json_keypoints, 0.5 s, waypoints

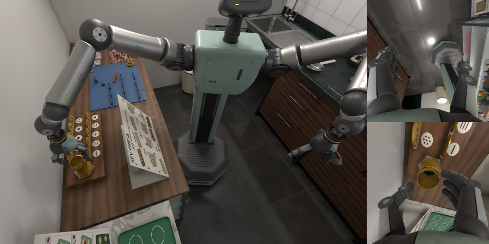R 476 -670 956, 4 -6 -100, -66 75 -7, 62, tips 0 -39 145, 23 35 147, 0 40 147, -23 39 147. L 435 372 1015, 0 0 -100, 0 -100 0, 126, tips 0 76 145, 23 -74 147, 0 -74 147, -23 -74 147. Base. Camera 822 -192 1706, -61 1 -79, -4 100 4
{"right": {"points": [471.1, -663.7, 1075.8, 503.5, -701.0, 959.0, 449.2, -639.8, 953.2], "thumb": [0.0, -39.4, 145.0], "index": [23.0, 34.9, 146.7], "middle": [0.0, 40.3, 147.3], "ring": [-23.0, 39.1, 146.8]}, "left": {"points": [435.4, 371.6, 1134.9, 435.1, 298.6, 1014.9, 435.1, 444.7, 1014.9], "thumb": [0.0, 75.7, 144.9], "index": [23.0, -74.1, 146.5], "middle": [0.0, -74.1, 146.5], "ring": [-23.0, -74.1, 146.5]}, "base": [0.0, 0.0, 0.000]}

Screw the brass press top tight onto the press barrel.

{"right": {"points": [380.3, -671.2, 1093.3, 423.3, -720.8, 977.7, 347.5, -635.2, 969.5], "thumb": [0.0, -56.6, 145.2], "index": [23.0, 53.8, 146.9], "middle": [0.0, 55.9, 147.0], "ring": [-23.0, 53.5, 146.8]}, "left": {"points": [434.6, 372.1, 1134.9, 434.4, 299.2, 1014.9, 434.4, 445.3, 1015.0]}}
